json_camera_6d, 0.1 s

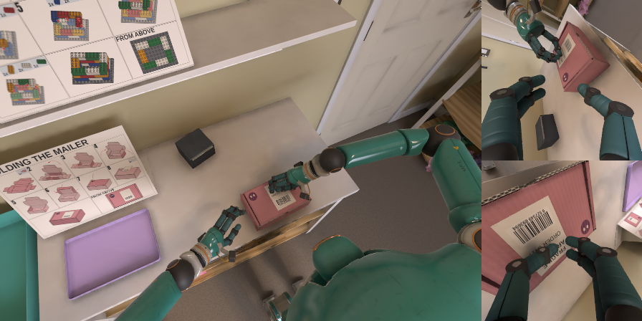R 126 100 864, -60 43 67, -80 -24 -56, 11, tips 0 -14 146, 12 14 147, -12 14 147. L -10 186 753, 59 -40 70, -3 86 52, 50, tips 0 34 145, 12 -33 147, -12 -33 147. Base. Camera 891, -1 -49 -87
{"right": {"position": [0.126, 0.100, 0.864], "rotation": [0.081, 0.870, -0.487, -0.797, -0.237, -0.555], "gripper": 0.011, "thumb": [0.000, -0.014, 0.146], "index": [0.012, 0.014, 0.147], "middle": [-0.012, 0.014, 0.147]}, "left": {"position": [-0.010, 0.186, 0.753], "rotation": [0.804, 0.328, -0.496, -0.030, 0.855, 0.517], "gripper": 0.050, "thumb": [0.000, 0.034, 0.145], "index": [0.012, -0.033, 0.147], "middle": [-0.012, -0.033, 0.147]}, "base": [0.000, 0.000, 0.000]}

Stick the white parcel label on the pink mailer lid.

{"right": {"position": [0.137, 0.120, 0.858], "rotation": [0.080, 0.865, -0.495, -0.802, -0.239, -0.547], "gripper": 0.024, "thumb": [0.000, -0.027, 0.149], "index": [0.012, 0.014, 0.147], "middle": [-0.012, 0.014, 0.147]}, "left": {"position": [-0.010, 0.186, 0.753], "rotation": [0.804, 0.328, -0.496, -0.030, 0.855, 0.517], "gripper": 0.050, "thumb": [0.000, 0.034, 0.145], "index": [0.012, -0.033, 0.147], "middle": [-0.012, -0.033, 0.147]}, "base": [0.000, 0.000, 0.000]}
